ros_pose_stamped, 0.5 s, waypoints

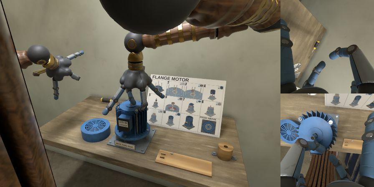R 491 -34 213, 6 4 -100, -62 -78 -7, 24, tips 0 -22 163, 144 0 160, 0 21 163, -144 0 159. L 581 410 289, 78 26 -57, -6 94 34, 24, tips 0 22 163, 144 0 160, 0 -22 163, -146 0 157. Base. Camera -138 -316 569, 85 35 -39, 37 -93 -2
right_pose: {position: {x: 0.4914, y: -0.0337, z: 0.2134}, orientation: {x: -0.943, y: 0.331, z: -0.021, w: 0.029}}
right_gripper: {position: 0.0236}
right_thumb: {thumb_x: 0.0000, thumb_y: -0.0218, thumb_z: 0.1631}
right_index: {index_x: 0.1436, index_y: 0.0000, index_z: 0.1598}
right_middle: {middle_x: 0.0001, middle_y: 0.0214, middle_z: 0.1629}
right_ring: {ring_x: -0.1442, ring_y: 0.0001, ring_z: 0.1593}
left_pose: {position: {x: 0.5813, y: 0.4099, z: 0.2895}, orientation: {x: 0.047, y: 0.886, z: 0.172, w: 0.429}}
left_gripper: {position: 0.0243}
left_thumb: {thumb_x: 0.0000, thumb_y: 0.0218, thumb_z: 0.1630}
left_index: {index_x: 0.1435, index_y: 0.0000, index_z: 0.1598}
left_middle: {middle_x: -0.0002, middle_y: -0.0221, middle_z: 0.1628}
left_ring: {ring_x: -0.1460, ring_y: -0.0001, ring_z: 0.1574}
base: {forward: 0.0000, left: 0.0000, turn_left: 0.000}

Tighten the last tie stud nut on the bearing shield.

right_pose: {position: {x: 0.4913, y: -0.0345, z: 0.1990}, orientation: {x: -0.943, y: 0.331, z: -0.020, w: 0.031}}
right_gripper: {position: 0.0221}
right_thumb: {thumb_x: 0.0000, thumb_y: -0.0198, thumb_z: 0.1631}
right_index: {index_x: 0.1472, index_y: 0.0000, index_z: 0.1562}
right_middle: {middle_x: 0.0001, middle_y: 0.0195, middle_z: 0.1630}
right_ring: {ring_x: -0.1467, ring_y: 0.0001, ring_z: 0.1567}
left_pose: {position: {x: 0.5814, y: 0.4096, z: 0.2894}, orientation: {x: 0.047, y: 0.886, z: 0.172, w: 0.429}}
left_gripper: {position: 0.0246}
left_thumb: {thumb_x: 0.0000, thumb_y: 0.0218, thumb_z: 0.1631}
left_index: {index_x: 0.1464, index_y: 0.0000, index_z: 0.1570}
left_middle: {middle_x: -0.0006, middle_y: -0.0224, middle_z: 0.1628}
left_ring: {ring_x: -0.1461, ring_y: -0.0001, ring_z: 0.1574}
base: {forward: 0.0001, left: 0.0000, turn_left: 0.000}
